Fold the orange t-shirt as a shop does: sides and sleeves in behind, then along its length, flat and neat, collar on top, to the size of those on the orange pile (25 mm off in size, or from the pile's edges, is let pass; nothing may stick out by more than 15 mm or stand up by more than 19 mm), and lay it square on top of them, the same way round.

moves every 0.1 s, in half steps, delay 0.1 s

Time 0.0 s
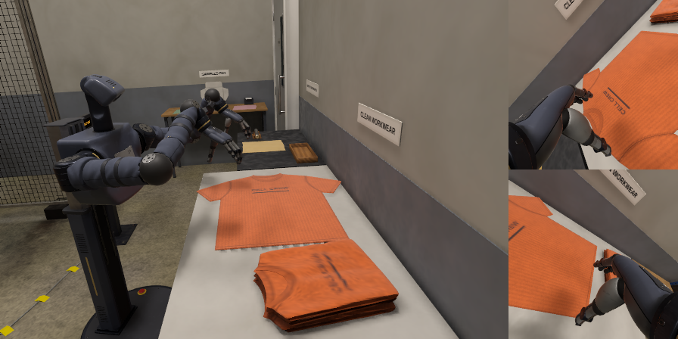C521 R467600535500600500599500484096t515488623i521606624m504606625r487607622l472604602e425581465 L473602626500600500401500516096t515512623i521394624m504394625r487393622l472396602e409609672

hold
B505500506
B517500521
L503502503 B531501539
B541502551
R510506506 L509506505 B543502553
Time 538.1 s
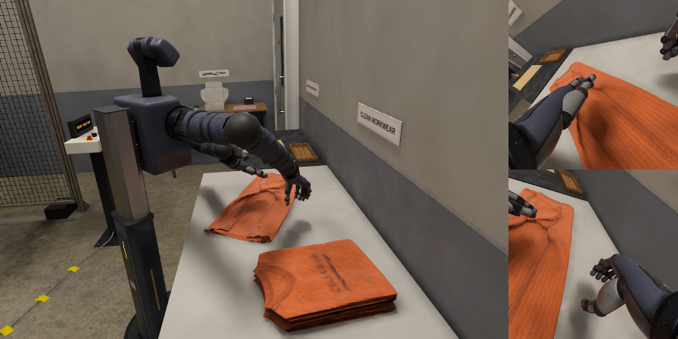C521 R531643530489599510565500576051t515514624i521579625m504579626r488579622l473582609e490552448 L489643563512599490434500425032t564402578i526360601m504350606r482356598l460377585e432608620

Lt444591533i497521513m500537513r504525516l510516515
Lt444565516i498515507r503524512l508512510
Lt460533501m500509501r502515506
Lt485513497i500502501l502504503
hold
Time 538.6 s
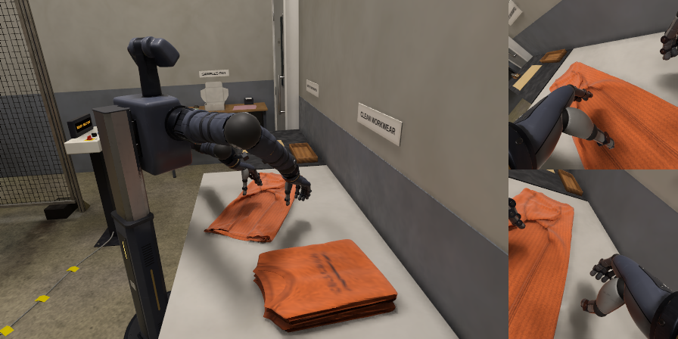C521 R531643530489599510565500576051t515514624i521579625m504579626r488579622l473582609e490552448 L489643563512599490434500425096t521507625i521395625m504393625r487390620l471393600e432608620

Lt498503499 B498500505
Lr500501500 B493500516
B488500530
R496498502 B483499542
B478499553
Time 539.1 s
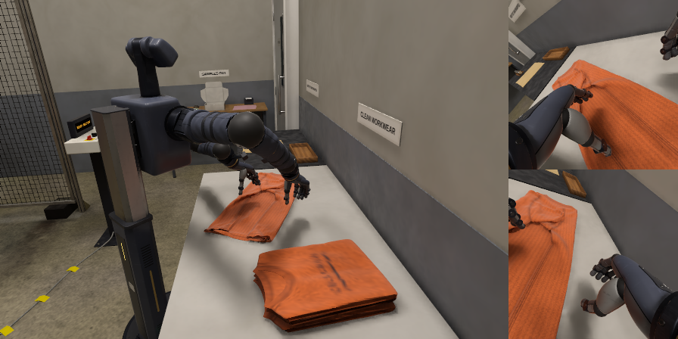C521 R530643535488599509562500579051t515514624i521579625m504579626r488579622l473582609e493552450 L487643565512599491438500422096t515512623i521394624m504394625r488393621l472395602e427608620

R497498503 B474499561
L499500502 B472498567
B470498573
B469498573
L498498499 B470498572
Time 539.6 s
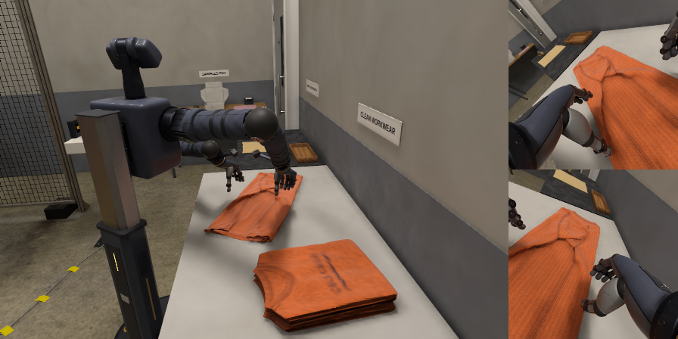C521 R518643557486599506541500591051t515514624i521579625m504579626r488579622l473582609e503552466 L470643576514599494459500409096t515512623i521394624m504394625r488393621l472395602e398608615

B471498569
B473498564
B477498556
B481499545
B485499533
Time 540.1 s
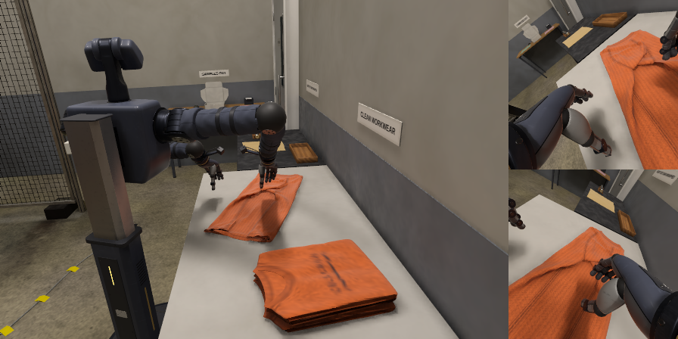C521 R501643577485599503516500599051t515514624i521579625m504579626r488579622l473582609e510552485 L449643583515599498483500401096t515512623i521394624m504394625r488393621l472395602e370608602

B490499522
R501500498 L503500500
R501500498499500502500 L503500500 B493500493
R503502500 B481500476
B468501459
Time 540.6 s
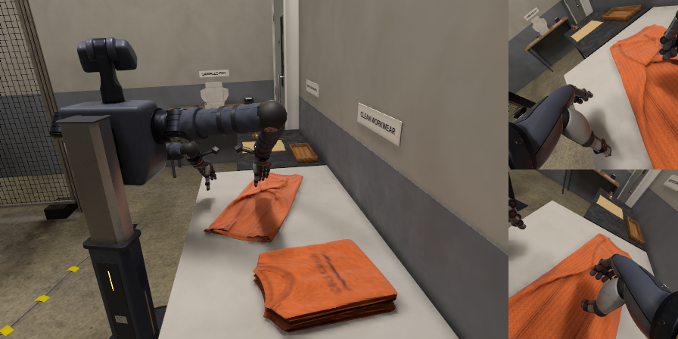C521 R496643580485599501509500600051t515514624i521579625m504579626r488579622l473582609e511552488 L443643583515599499490500400096t515512623i521394624m504394625r488393621l472395602e364608596

L499496486 B458502444
R497494485 L499496486 B451503436
R498496493 L498498493 B449503436
B453502441
B461502451
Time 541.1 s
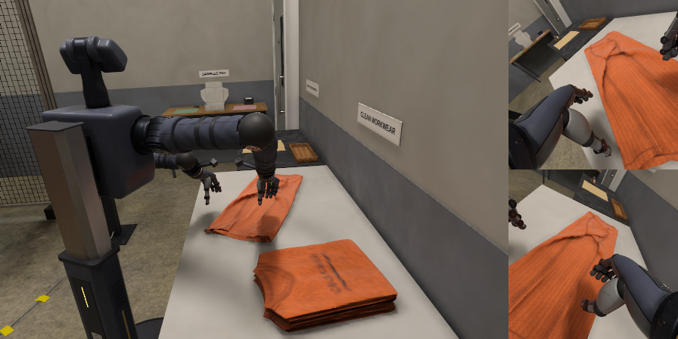C521 R501643530485599504530500595051t515514624i521579625m504579626r488579622l473582609e496552439 L450643543515599496470501405096t515512623i521394624m504394625r488393621l472395602e375608574

B472501464
B486500483
R501502508 L501502508
R502504513
L501502508
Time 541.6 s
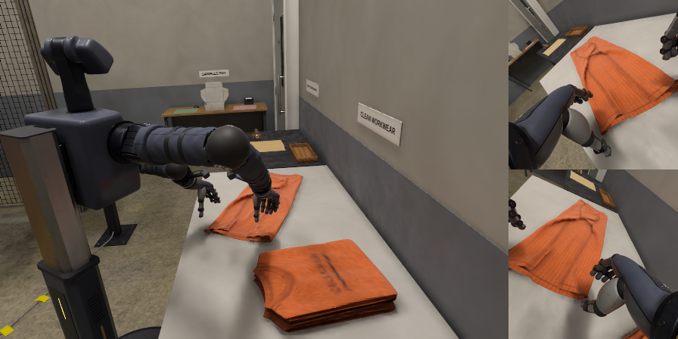C521 R499643503486599506541500591051t515514624i521579625m504579626r488579622l473582609e484552414 L450643522514599495459501409096t515512623i521394624m504394625r488393621l472395602e379608561

R498498499
hold
hold
hold
hold
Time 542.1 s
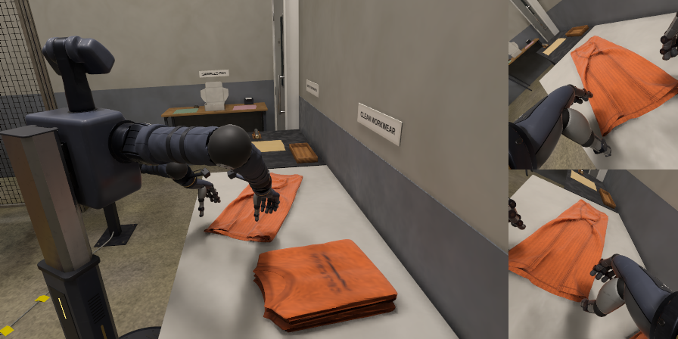C521 R499643505485599506540500592051t515514624i521579625m504579626r488579622l473582609e485552414 L450643523514599494459501409096t515512623i521394624m504394625r488393621l472395602e378608562

hold
R498506499t500503500i500498500m500498500r500498500l500499500 L500506500t500495501i500502500m500502500r500502500l500502501
R500514500503500500500t500505500l500497500 L501512498t500485501i500510501m500511500r500511500l500508504
R502520501t500511499i500495499m500497499 L502518501501500498500t500484501i500513501m500513500r500513500l500509504
R503522503501500498500t500503500i500498500 L503520503t500487500i500514500m500512500r500512500
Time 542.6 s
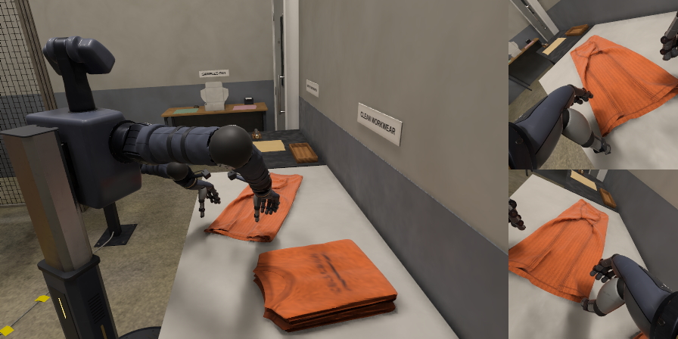C521 R499645505485599507540500592047t515516624i521578626m504578626r488578622l473581609e485552415 L450645524514599494460500409094t515507624i521398625m504397625r488397621l472398603e378609561

R503524503503500497500t500498500m500499500 L503524503501500498500t500487500i500512500m499512500r500513500l501505503
R500526503 L502526501503500500500t500486500i500512500m499512500r500513500l501511503
R499528502503500500500 L503528500504500498500t500493500i500512500m500512500r500512500l501513503
R500528500 L504530501t500496500i500505500m500506500r500505500l500509501e502496501
R502528501501500498500 L502530501t500498500i500505500m500505500r500505500l500506500e503492505
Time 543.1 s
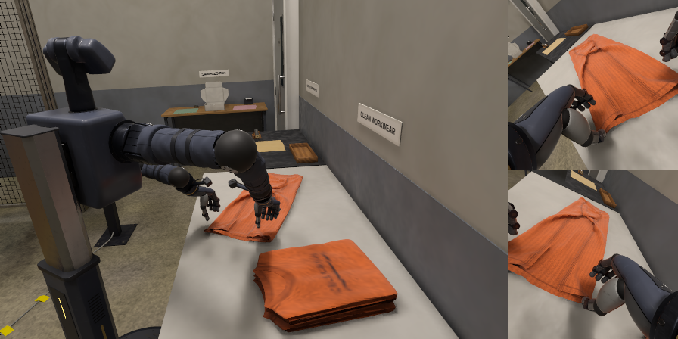C521 R499652506486599509540497592044t515518624i521576625m504576625r488578622l473579609e488556417 L451652524515599497459503409052t515485624i521419625m504418625r488418621l473414609e377611560

R502530501501500498500 L500526503501500498500i500501500m500501500l500504500e505492504
R500530503 L502520501t500489499i500507500m500503500e503496503
R500526500501502498500 L500510500t500498500i500501500m500501500l500502500
R500514500 Lt501489498i500507499m500505499
Lt500504500i500498500m500501500
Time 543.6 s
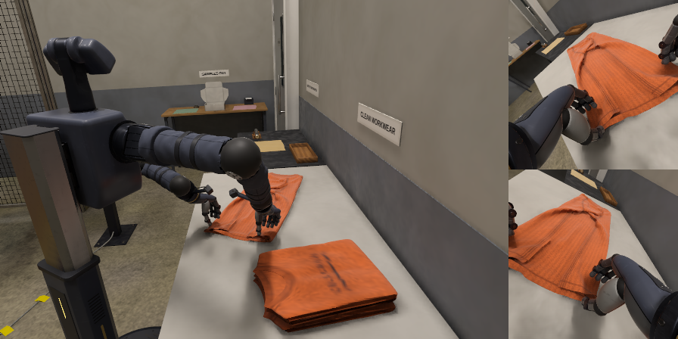C521 R500660506487599510540496591044t515517624i521576625m504576625r488578622l473579609e489561420 L452658525516599497459504409039t515478624i521426625m504423625r488423621l473421609e378609561

hold
Lt499507501
R500500500 L500502500
R500504500 L502508501500502500500
R499510502 L502514501498504499500e487514500
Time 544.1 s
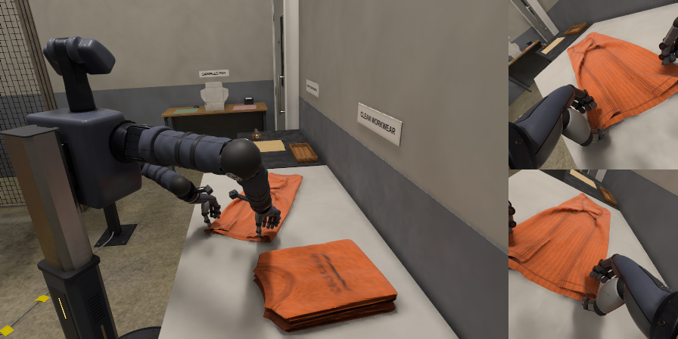C521 R500660506488599510541496591044t515517624i521576625m504576625r488578622l473579609e490561420 L451658525516599497459504409043t515482624i521424625m504424625r488423621l473421609e378609561

R499514502500498500500 L500520503498506499500e480522499
R499514502 L500524503497508500500e480520499
R499514502499500502500 L502522504498508499500e482518500
R500510503 L502518501497506497500e483518499
R500506500 L500510500
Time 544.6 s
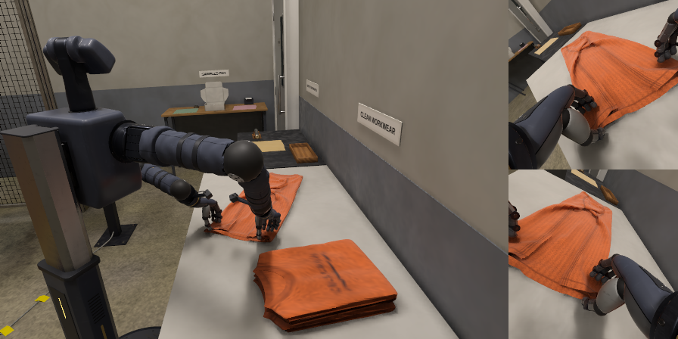C521 R500664507487599510540496592044t515517624i521576625m504576625r488578622l473579609e491563422 L452664525516599495454503411043t515483624i521424625m504424625r488423621l473421609e373614561

hold
hold
hold
R499502502 L500502500
R499508502 L500506500
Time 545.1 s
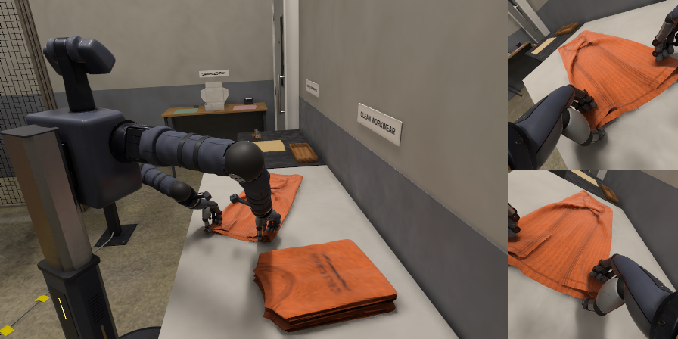C521 R500665507487599510540496591044t515517624i521576625m504576625r488578622l473579609e491563422 L452665525517598494453503412043t515483624i521424625m504424625r488423621l473421609e372615561

R499510502 L500508500500502500500e492512494
R500510500 L500508500e489516491
R500510500 L499510502e491516489
R498510499 L500510500e491516489
R500508500 L500508500e491516489
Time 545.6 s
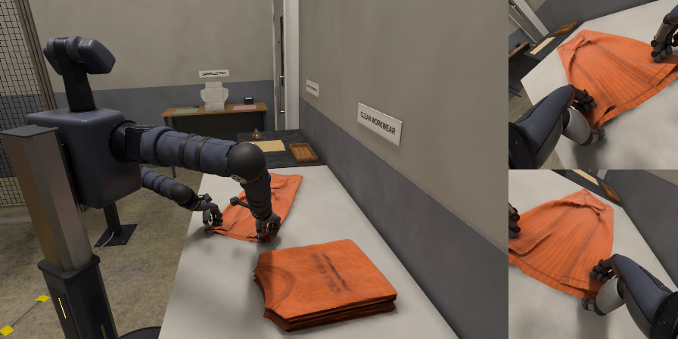C521 R500667507487599510540496591044t515517624i521576625m504576625r488578622l473579609e492565424 L452667525517598494452502412043t515483624i521424625m504424625r488423621l473421609e370618559

R500506500 L500508500e491514489
R498508499 L500508500r499500500e491514489
R500508500 L500508500m500499501e492512491
R500500500m501500501 L500500500e502498501
Rm501501501
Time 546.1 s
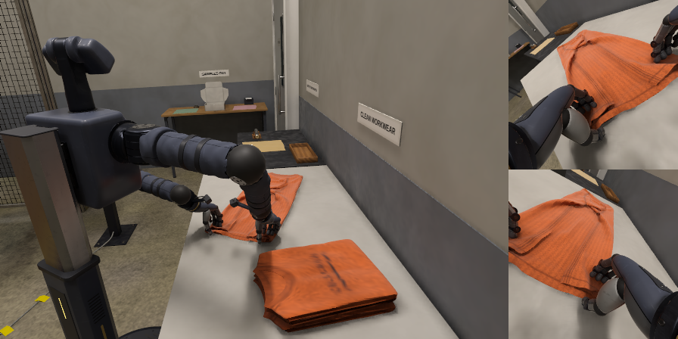C521 R500668507487599510540496591044t515517624i521576625m504576625r488577622l473579609e492566424 L452668525517598494452503412043t515483624i521424625m504424625r487423621l473421609e368622556

Lm500499501
Lr500500501
hold
hold
R500502500
R500504500 L500506500m500498501
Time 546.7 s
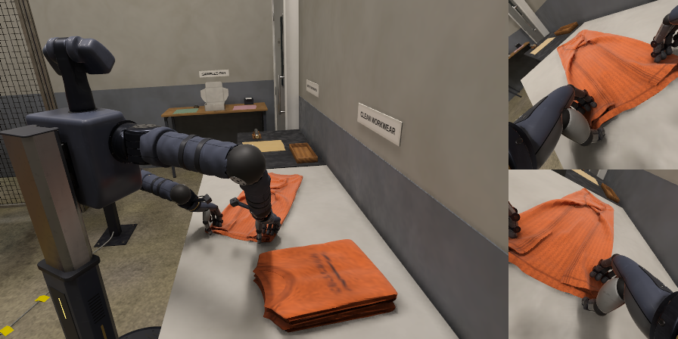C521 R500668507487599510540496591044t515517624i521576625m504576625r488577622l473579609e492566424 L452668525517598494452503412044t515483624i521424625m504424625r487423622l473421609e369621557

Rm499501501 L500508500
R498504499 L501510498r500499500
R500506500
Lr500499499
hold
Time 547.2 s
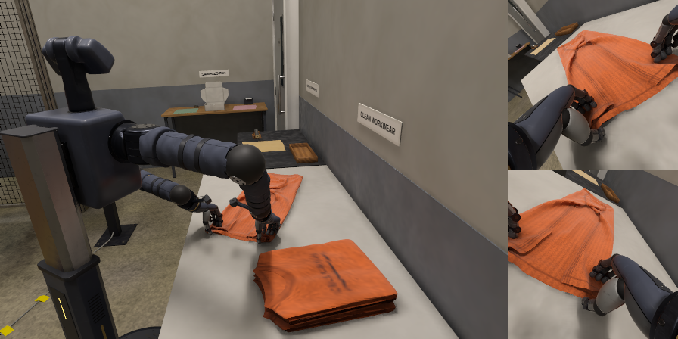C521 R499668507487599510540496591044t515517624i521576625m504576625r488577622l473579609e492566424 L452668525518598495452504412044t515483624i521424625m504424625r487423622l473421609e369621556

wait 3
Rt500505500i500495500m500495500r500495500l500496500 Lt500495500i500505500m500504501r500504501l500505500
L502510501
R502508501i500495500r500494500l500496500 Lt500495500m500504500r500504500l500505500
R502506501t500504500i500494500m500495500r500494500l500496500 L502508501t500496500i500505500m500504500r500505500l500505500
Rr500494500l500496500 Lt500496500m500504500r500505500l500505500
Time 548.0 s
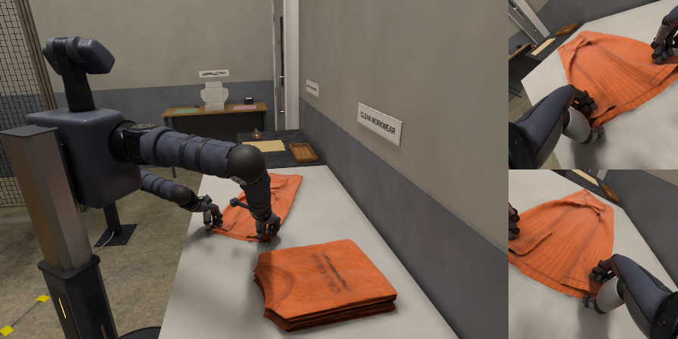C521 R500668508487599510540496591035t515522624i521571626m504572625r488572622l473575609e492566424 L453668526518598495452504412035t515478624i521429625m504427625r487427621l473427609e369621557

R501506498t500503500i500494500m500496501r500494500l500495500 L500508500t500496500i500505500l500505500
R500506500t500504500i500494500m500496501r500494500l500495500 L500510500t500496500i500505500m500503501r500505500l500505500
R500506500i500494500m500496501r500494500l500495500 L500510503t500496500i500505500m500503501r500505500l500505500
R501508498t500504500i500494499m500496500r500494500l500495500 Lt500496500i500505500m500503501l500505500
R503508500t500504500i500493499m500496500r500494500l500495500 L500510500t500496500i500505500m500503501r500504500l500505500
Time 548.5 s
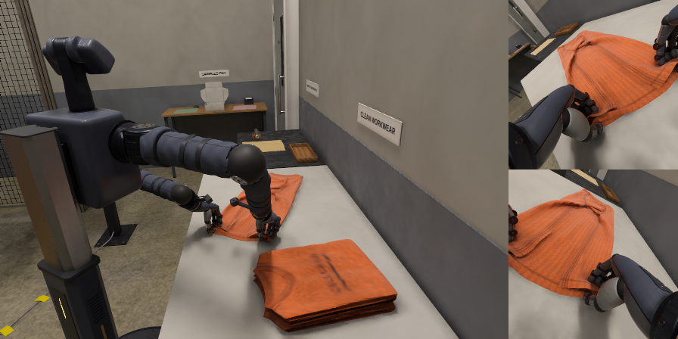C521 R500668508487599510540496591023t515526624i521562626m504566625r488562622l472567609e492566424 L453668526518598495452504412023t515473624i521436625m504433624r488433621l472435609e369621557

R503506500t500504500i500494500m500496501r500494499l500495500 L500510500t500496500i500505500m500503501r500504500l500505500
Rt499505500m500497501r500494499l500494500 L502510501t500495500i500505500m500503501r500504500l500505500
R501506498t499505500i500495500m500497501r500494500l500494500 Lt500495500i500506500m500503501r500504500l500505500
R501506498t499505500i500494500m500496501r500495500l500494500 L500510500t500495500i500506500m500503501r500504500l500505500
R503506500t500506500i500494500r500495500l500494500 L500510500t499494500i500506500m500503501r500504501l500505500
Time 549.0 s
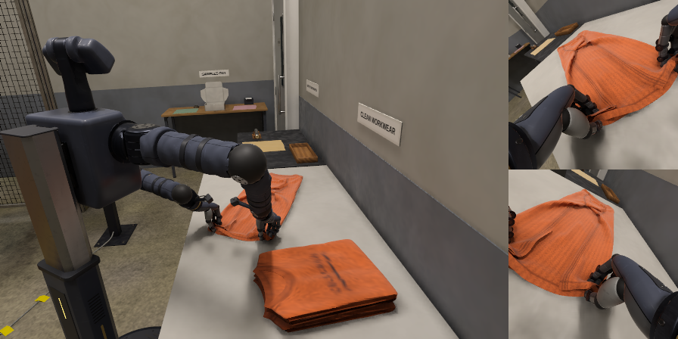C521 R500668509487599510540496592013t515531625i521556626m504561625r488554622l472560609e493566425 L453668527518598494452504412013t516468625i521443626m504437624r488438621l472442609e369621557

Rt500506500i500493499m500496501r500494500l500494500 L502510501t499493499i500507499m500503501r500504500l500505500
R501508498t500508499i500493498m500496500l500494500 Lt499492499i500507498m500498501r500504500l501505500
Rt500504499m500495500l501495500 L500512500t500492499i500507498r500505500l501505500
R503508497t501509498m500499500 Lt500494498i499504498m500500501r500507500l501500500
R503506497t502521493i498489496m500497499 L500510500t501483494i498510496m500503500r500508500l500499500
